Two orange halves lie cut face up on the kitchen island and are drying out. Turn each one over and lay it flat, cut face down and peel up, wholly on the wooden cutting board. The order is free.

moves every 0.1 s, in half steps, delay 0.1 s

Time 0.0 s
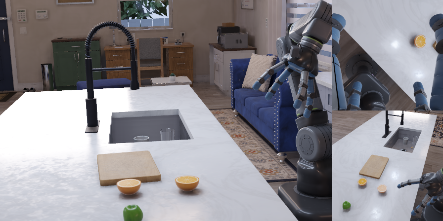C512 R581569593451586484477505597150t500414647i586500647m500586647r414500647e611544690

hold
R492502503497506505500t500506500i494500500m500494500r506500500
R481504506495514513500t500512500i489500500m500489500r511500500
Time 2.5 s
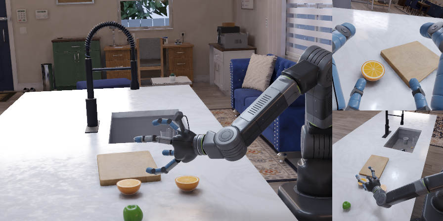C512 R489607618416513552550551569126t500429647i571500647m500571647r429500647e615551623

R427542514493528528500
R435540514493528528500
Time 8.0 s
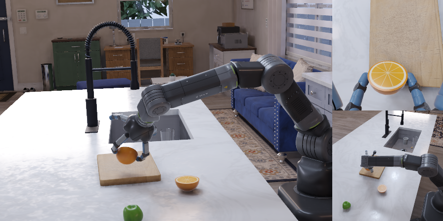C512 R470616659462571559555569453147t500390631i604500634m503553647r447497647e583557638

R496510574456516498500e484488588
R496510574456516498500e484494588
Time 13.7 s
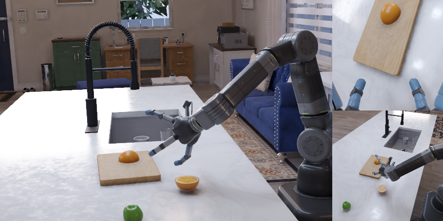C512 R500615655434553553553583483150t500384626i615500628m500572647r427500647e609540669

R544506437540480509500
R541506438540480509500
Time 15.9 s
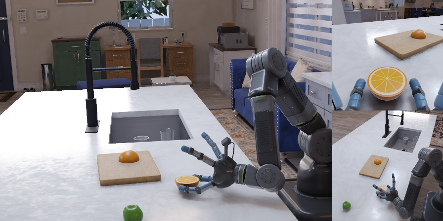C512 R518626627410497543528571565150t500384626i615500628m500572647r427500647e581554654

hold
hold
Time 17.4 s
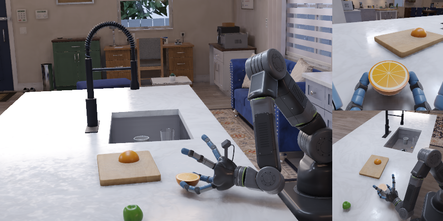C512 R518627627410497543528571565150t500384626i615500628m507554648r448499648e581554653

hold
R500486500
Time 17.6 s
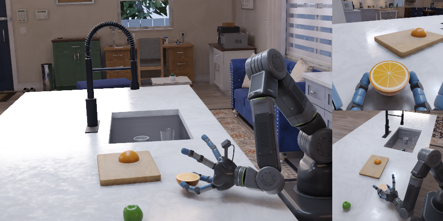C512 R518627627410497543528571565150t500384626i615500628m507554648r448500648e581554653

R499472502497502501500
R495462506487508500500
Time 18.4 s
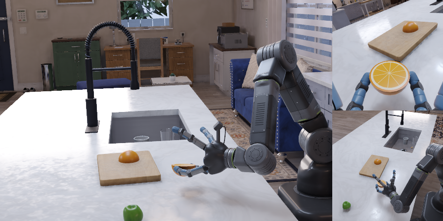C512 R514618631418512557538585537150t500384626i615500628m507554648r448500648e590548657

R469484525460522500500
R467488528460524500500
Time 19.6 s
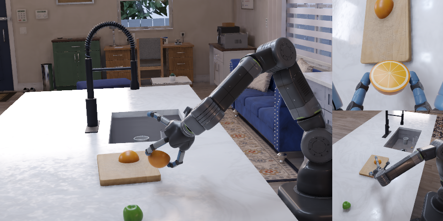C512 R497616646445557561538582457150t500384626i615500628m508554648r449500648e592547668

hold
hold
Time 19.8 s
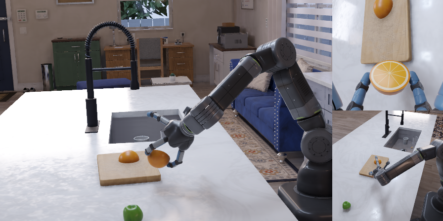C512 R496616647445558561537581456150t500384626i615500628m508554648r449500648e592547668

R486502511487508500500
R471504521471516499500
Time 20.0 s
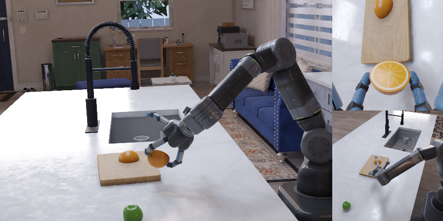C512 R496616647445558561537582456150t500384626i615500628m508554648r449500648e592547668

R459506531462522499500
R458506530460522500500
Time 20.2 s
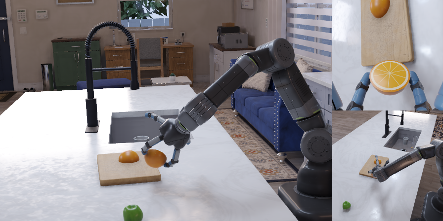C512 R493617649449564557535576445150t500384626i615500628m508554648r449500648e591547670

R459510528460524500500
R459510528458524499500
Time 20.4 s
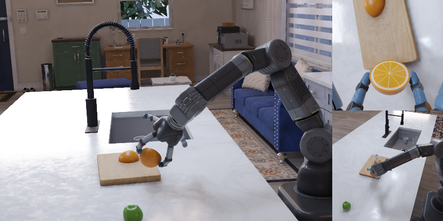C512 R490617651453570554532571437150t500384626i615500628m508554648r449500648e589548672

R459512526458524499500
R461512527460524500500
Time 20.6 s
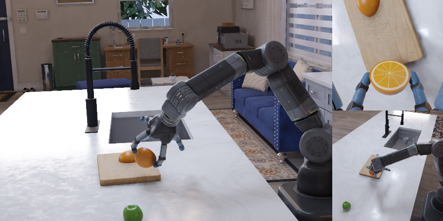C512 R486619654458578546525559423150t500384626i615500628m508554648r449500648e587550675

R463514524460522500500e474526538
R463514524460522500500
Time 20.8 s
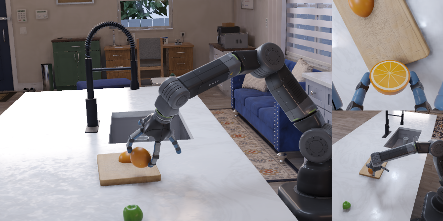C512 R482620656461584539519549415150t500384626i615500628m508554648r449500648e585552677

R465514525460522500500
R467514521460524500500
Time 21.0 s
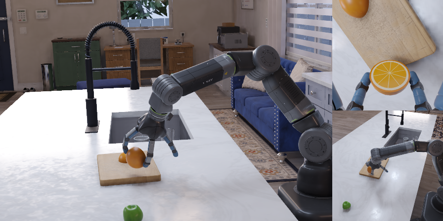C512 R479622658464588531513537408150t500384626i615500628m508554648r449500648e582554681

R470514518461524498500
R471514517461524498500
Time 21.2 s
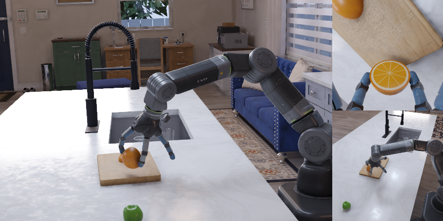C512 R476623660466592522506525403150t500384626i615500628m508554648r449500648e580557684

R475514514460522500500
R477514513460522500500
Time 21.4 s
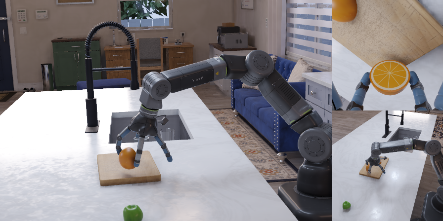C512 R474625661469594513499513401150t500384626i615500628m508554648r449500648e578559687

R480514508460522500500
R483516507460524500500
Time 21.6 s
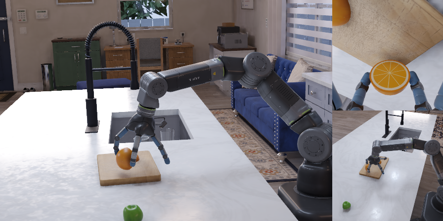C512 R472626662469595503492500400150t500384626i615500628m508554648r449500648e577561691

R487516504462524500500
R489514503464522500500
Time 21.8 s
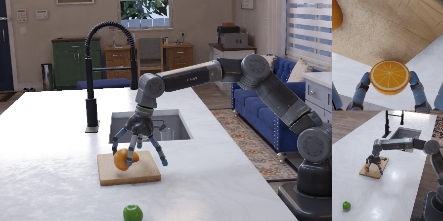C512 R470627662469595493484488402150t500384626i615500628m508554648r449500648e576563694

R495508502476514499500
R497504501487506500500
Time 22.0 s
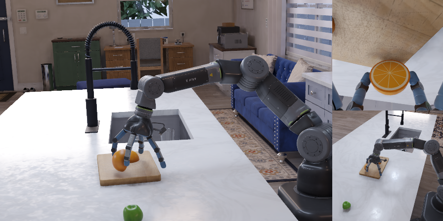C512 R469628662469594487479480404150t500384626i615500628m508554648r449500648e576565697

hold
hold
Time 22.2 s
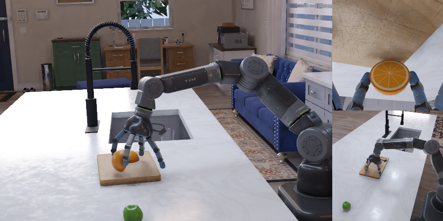C512 R469629662469593483476475406150t500384626i615500628m508554648r449500648e577566698

hold
R508506506
R514510512
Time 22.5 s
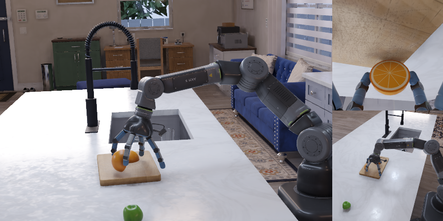C512 R469629662469593482476474406150t500384626i615500628m508554648r449500648e577566699

R521512515
R522508514
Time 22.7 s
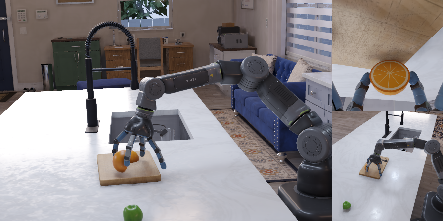C512 R470630663469593483476474406150t500384626i615500628m508554648r449500648e578565699

R523506512502500496500
R521504511503500495500
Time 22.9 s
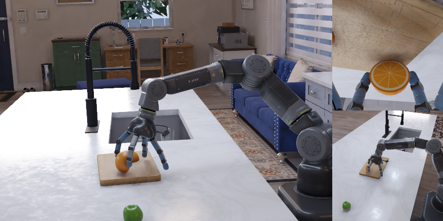C512 R472631664468593483476474406150t500384626i615500628m508554648r449500648e580564700

R525506513504500493500
R528510516505500491500
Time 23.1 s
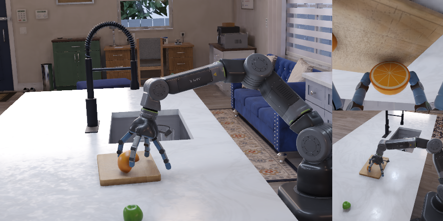C512 R474631665470594483476475406150t500384626i615500628m508554648r449500648e581564701

R528512515505500489500
R524512515506500488500
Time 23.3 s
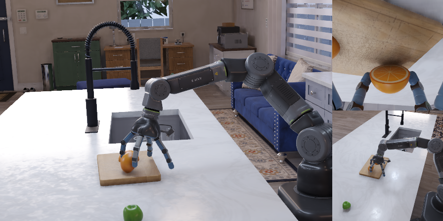C512 R476632666471594484475477406150t500384626i615500628m508554648r449500648e582563701

R521512511507500486500
R516514508508500484500
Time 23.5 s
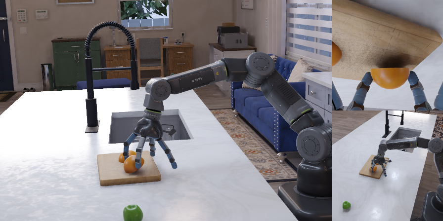C512 R479633668475596486474480406150t500384626i615500628m507554648r451501648e582563701

R512514506508500488500
R509514505507500490500
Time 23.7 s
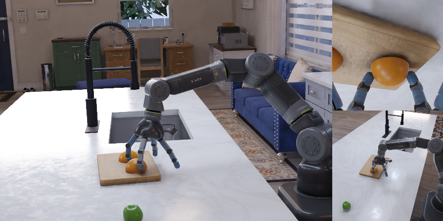C512 R481634669480597489473483405150t500384626i615500628m507553648r452502648e581563700

R509516505505500491500
R507518504505500491500
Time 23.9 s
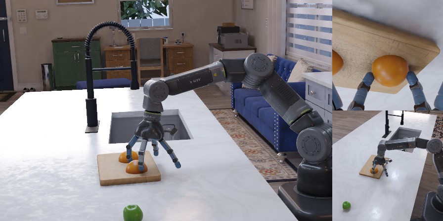C512 R482635669482598491473486405150t500384626i615500628m506554648r452503648e580563699

hold
hold
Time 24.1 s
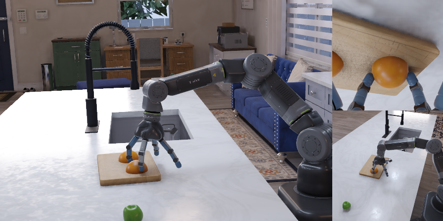C512 R482635669484598491473487405150t500384626i615500628m505555648r451504648e580563699

hold
Rm500513500r485500500
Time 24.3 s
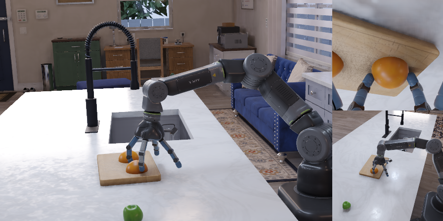C512 R482635669484598492473488405150t500384626i615500628m505555648r450504648e580563699

Rm500516499
Rm500516498r484500499
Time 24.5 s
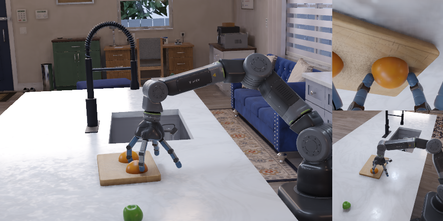C512 R483635669484598492473488405150t500384626i615500628m505557648r449504648e580563699

R500504500m499511498r485499498
Rm497501499r494498499
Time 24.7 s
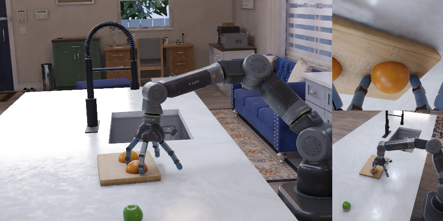C512 R483637670486599492473489405150t500384626i615500628m505566648r439504648e579564699

R500500500m496496501r499497500
Rm497494501r503497500
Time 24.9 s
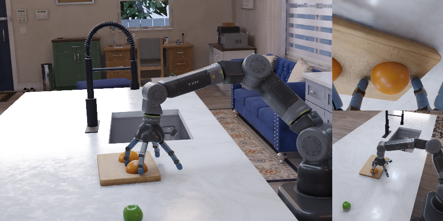C512 R483637670486599493473489404150t500384626i615500628m504572646r430503647e579564699

hold
Rm499498500
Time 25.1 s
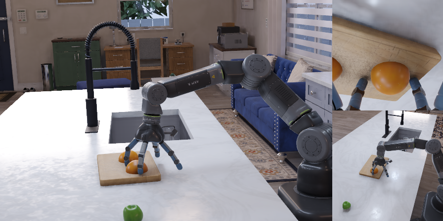C512 R483637670486599493473489404150t500384626i615500628m502569647r432501647e579564699

hold
hold
R500472500
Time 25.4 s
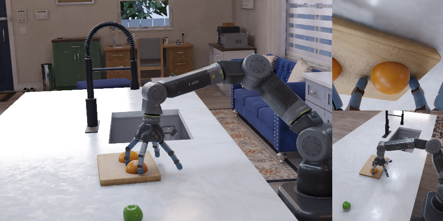C512 R483637670486599493473489404150t500384626i615500628m501567647r433500647e579564699

R502446501m499500500
R511428501496500507500
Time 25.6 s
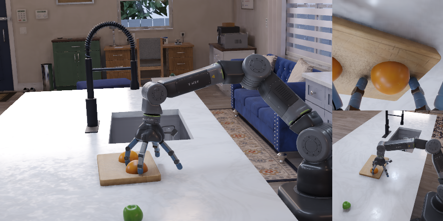C512 R483636670486599493473489404150t500384626i615500628m501567647r433500647e579564699

R522430500490500515500e555466515
R537428503485500524500
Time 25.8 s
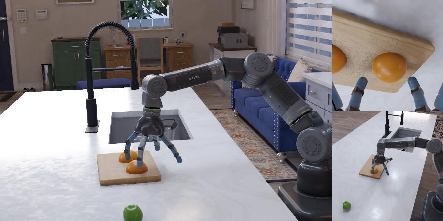C512 R483630670485599492473488405150t500384626i615500628m500567647r433500647e581562698

R545428500482500531500
R549434501480500535500
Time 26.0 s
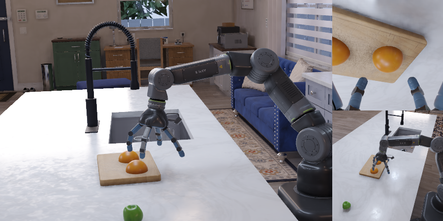C512 R486623670478597488474482405150t500384626i615500628m500567647r433500647e588558700

R547446500481500533500e615464521
R541462499484500530500e595488533
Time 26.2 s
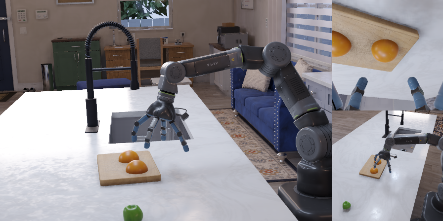C512 R490617670468593482476474406150t500384626i615500628m500567647r433500647e599553701

R534478499487500525500e574506545
R522490500491500518500e547512540
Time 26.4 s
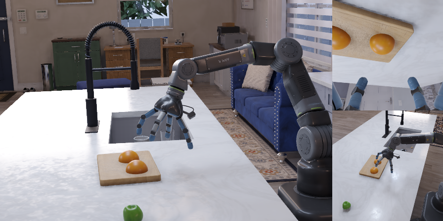C512 R493613669461589479478468408150t500384626i615500628m500567647r433500647e609551704

R512496499e524510524
Re506504510
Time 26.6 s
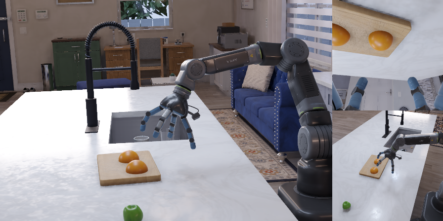C512 R496611669454585476481463409150t500384626i615500628m500567647r433500647e614552708

hold
hold
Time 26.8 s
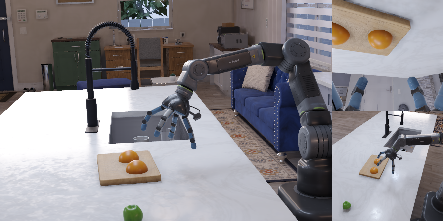C512 R497611669452584474482462409150t500384626i615500628m500567647r433500647e615552709

hold
hold
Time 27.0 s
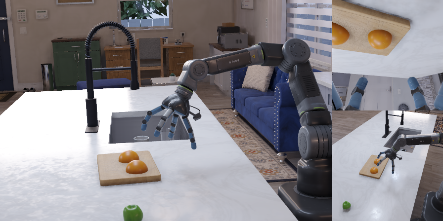C512 R497611669452584474482462409150t500384626i615500628m500567647r433500647e615552709

hold
hold
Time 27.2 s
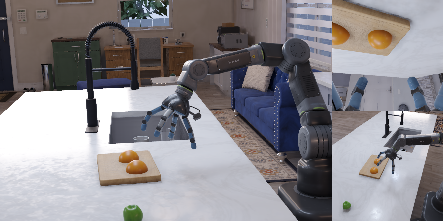C512 R497611669452584474482462409150t500384626i615500628m500567647r433500647e615552709

hold
hold
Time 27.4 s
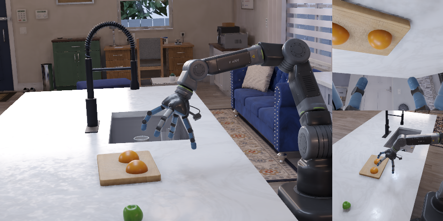C512 R497611669452584474482462409150t500384626i615500628m500567647r433500647e615552709

hold
hold
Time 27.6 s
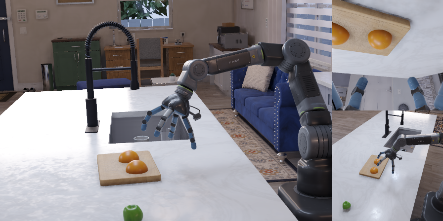C512 R497611669452584474482462409150t500384626i615500628m500567647r433500647e615552709

done
